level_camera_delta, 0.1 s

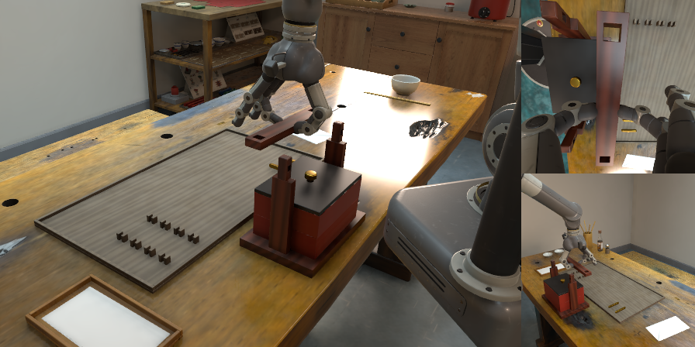R 66 358 870, -5 100 -2, -82 -3 57, 27, tips 0 -27 157, 30 100 174, 0 23 159, -30 101 174. Base. Camera 567, 2 47 88, 100 -4 0

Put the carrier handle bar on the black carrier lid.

R507482475499500500485t500518491i500500500m500471484r500500500 B500500500
